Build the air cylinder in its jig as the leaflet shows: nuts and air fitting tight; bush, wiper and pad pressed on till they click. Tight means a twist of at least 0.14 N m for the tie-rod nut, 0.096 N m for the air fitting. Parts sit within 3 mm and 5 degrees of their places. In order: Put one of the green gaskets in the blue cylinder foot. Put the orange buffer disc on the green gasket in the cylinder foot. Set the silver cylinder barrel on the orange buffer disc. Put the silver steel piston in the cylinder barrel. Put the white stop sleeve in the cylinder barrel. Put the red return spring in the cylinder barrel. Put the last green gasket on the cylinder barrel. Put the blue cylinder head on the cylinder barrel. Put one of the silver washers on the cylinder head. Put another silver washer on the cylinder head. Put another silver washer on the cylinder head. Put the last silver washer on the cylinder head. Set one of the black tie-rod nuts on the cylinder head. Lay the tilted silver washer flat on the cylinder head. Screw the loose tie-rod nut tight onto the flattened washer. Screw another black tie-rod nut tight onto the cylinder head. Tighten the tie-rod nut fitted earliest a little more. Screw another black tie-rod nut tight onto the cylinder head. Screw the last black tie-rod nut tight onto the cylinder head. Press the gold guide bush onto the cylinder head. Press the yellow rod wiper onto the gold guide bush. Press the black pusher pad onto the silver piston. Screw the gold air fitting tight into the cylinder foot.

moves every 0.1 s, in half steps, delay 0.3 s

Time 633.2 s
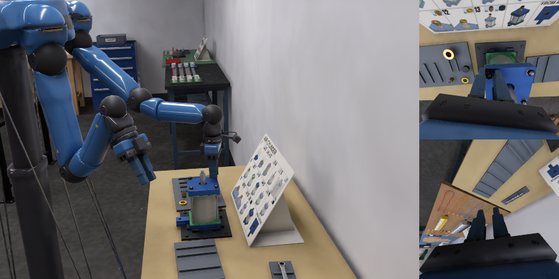C519 R450632542541586469559501581019e382640593 L496668632500600500487500401019e428603672

L500500500500394500500
L500500500500394500500
L500500500500396500500
L500500500500396500500
L500498500500394500500
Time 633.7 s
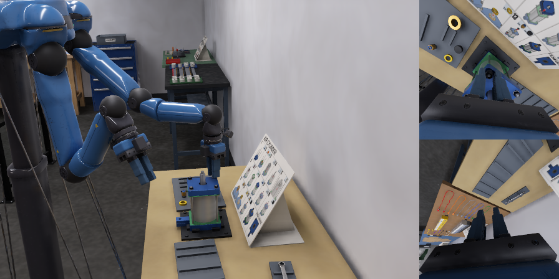C519 R450632542541586469559501581019e382640593 L496668632500600500563500423019e428603672

L498498501500394500500
L498498501500394500500
L500500500500394500500
L500500500500394500500
L500500500500396500500
